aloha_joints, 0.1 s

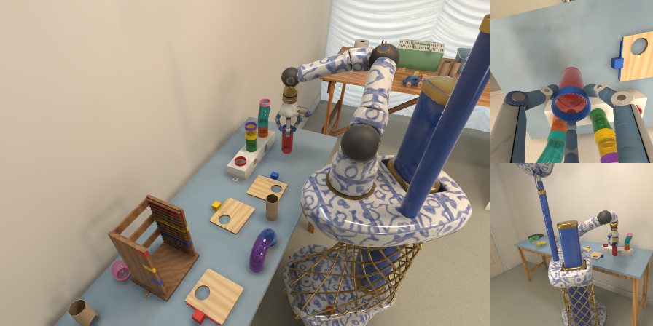R joints -50 -64 -98 118 -70 71 -32, 175 -386 167, 0 -1 -100, 97 24 0, 45, tips 0 -30 146, 26 15 146, -27 16 146. Torso joints 584. Base. Camera 478 652 903, -7 -76 -65, -99 14 -5
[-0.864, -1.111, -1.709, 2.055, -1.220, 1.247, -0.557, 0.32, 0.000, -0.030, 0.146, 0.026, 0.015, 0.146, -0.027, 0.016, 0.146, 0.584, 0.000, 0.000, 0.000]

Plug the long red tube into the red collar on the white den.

[-0.969, -1.084, -1.663, 2.028, -1.166, 1.283, -0.473, 0.21, 0.000, -0.014, 0.141, 0.006, 0.004, 0.137, -0.008, 0.004, 0.138, 0.584, 0.000, 0.000, 0.000]
